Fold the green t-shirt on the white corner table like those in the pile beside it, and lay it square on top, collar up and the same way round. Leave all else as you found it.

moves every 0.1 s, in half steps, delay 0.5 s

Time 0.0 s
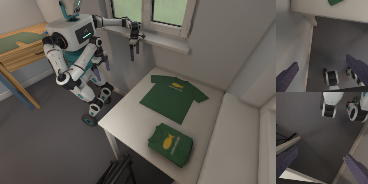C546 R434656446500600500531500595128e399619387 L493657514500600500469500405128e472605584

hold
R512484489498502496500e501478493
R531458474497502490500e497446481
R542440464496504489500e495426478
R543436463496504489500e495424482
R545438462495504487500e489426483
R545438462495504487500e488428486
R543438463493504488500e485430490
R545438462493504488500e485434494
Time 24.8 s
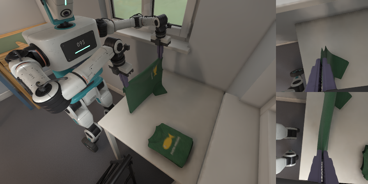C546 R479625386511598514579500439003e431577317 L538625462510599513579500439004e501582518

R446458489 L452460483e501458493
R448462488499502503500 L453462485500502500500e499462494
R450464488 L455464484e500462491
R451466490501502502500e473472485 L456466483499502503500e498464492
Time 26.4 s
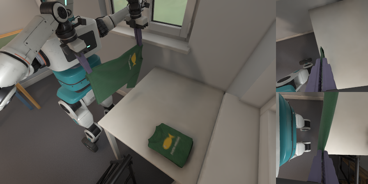C546 R438596378511599512575500434003e408557303 L502596450511599513575500434004e500554513

hold
hold
hold
hold
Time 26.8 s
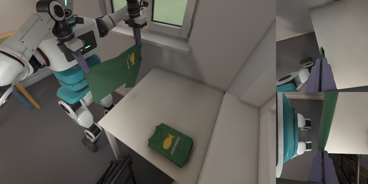C546 R438596378511599512576500434003e408556303 L502596450510599513576501434004e500553512

hold
hold
hold
hold
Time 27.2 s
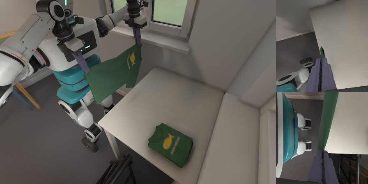C546 R438596378511599512576500434003e408556303 L502596450510599513575501434004e500553512

hold
hold
hold
hold
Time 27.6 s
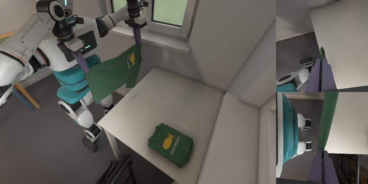C546 R438596378511599512576500434003e408556303 L502596450510599513575501434004e500553512

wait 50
R498506501502498499500 L489504508500498500500
R495512503502496499500 L477510520500496500500e485500522
R492516502500494500500 L471516523499494498500e476496531
R492520502500492500500 L471518523498492501500e477500529
R494524501500492500500 L475522521498492501500
R496530500500492500500 L479528516500492500500
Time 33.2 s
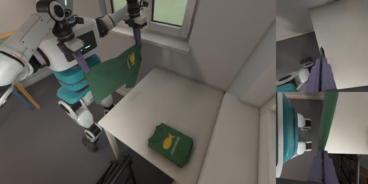C546 R438596378511599512576500435003e408557303 L501596450510599513576501435004e500553513

R500536500 L490536510
R504542498502500499500 L497542504501500502500
R507548496502502499500 L507548496
R508552493500502500500 L516552487500502500500
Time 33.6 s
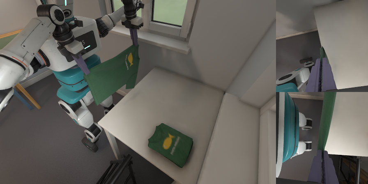C546 R436601378511598514579500439003e408560302 L495601455510599512579499439004e495554519

R513554491500502500500 L524554482
R518552488500504500500 L531552478499504498500
R524548485 L536548474497504499500
R529544482499502498500 L537542473e514500483
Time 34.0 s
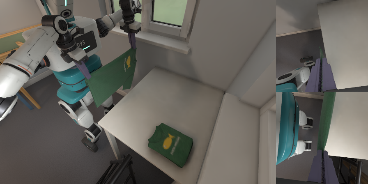C546 R437609378511598514580500441003e407566300 L493609457509599513580500441004e495558521

R531540478499504498500 L540540473499504498500
R534536475 L541536471
R537536475500502500500 L541536471500502500500
R538538474500504500500 L543536470500502500500
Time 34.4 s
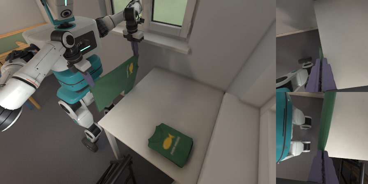C546 R440620376510598514579501439003e406574299 L499620452509599513579500439004e499560518

R538538474 L543538470499502498500
R537540473 L543540470
R539542472 L543542470497502499500
R540544473 L545544469
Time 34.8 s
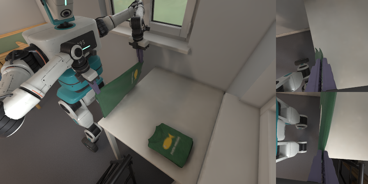C546 R447629371511598514578500438003e404580298 L508629446510599512578500438004e503560512

R540544473499502498500 L544544472500502500500
R540544473 L544544472
R540544473 L541546471499502498500
R538546474500502500500 L541546471
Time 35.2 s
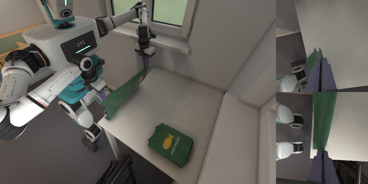C546 R456638365511598514577501436003e402586298 L517638439510599512577500437004e507562504

R538546474e504512503 L541546471
R538546474 L541544471499502498500
R538544474499502498500 L539544472
R538544474 L540544473
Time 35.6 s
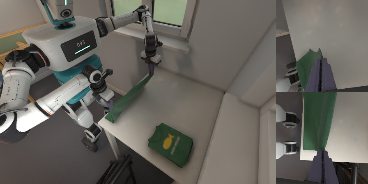C546 R465648359511598514577500436003e403591299 L527648432509599512577501436004e511566496

R537544475 L540544473
R536542474 L537542473
R535540476 L537540475499502498500e506520460
R535538476 L537538475e504520461
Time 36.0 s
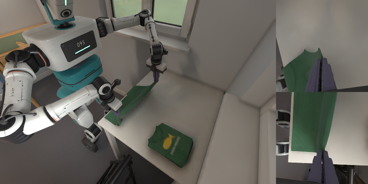C546 R473659353510598514576501435003e405594300 L536659426510599512576500435004e514571487

R535538476499502498500 L537536475e503520460
R533536477 L535534476
R533528477 L534530475
R533526477 L533528477
